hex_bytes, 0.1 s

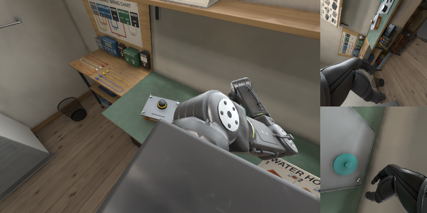R 480 572 454, 61 74 -28, -8 41 91, 12, tips 13 22 105, 13 57 105, 5 37 63, -8 34 56, -18 33 50. L -586 442 -198, -38 91 18, -42 0 -91, 56, tips 13 -5 105, 20 -74 106, 5 -74 106, -8 -34 55, -18 -33 50. Base. Head -60 53. Camera 1534, 0 80 60, 100 0 0

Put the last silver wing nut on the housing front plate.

79B7D88A277983B80AD918008008008008008008008008008008008008008008008008008008008008004CE800800800800800800800800800800800800800800800800800800800800
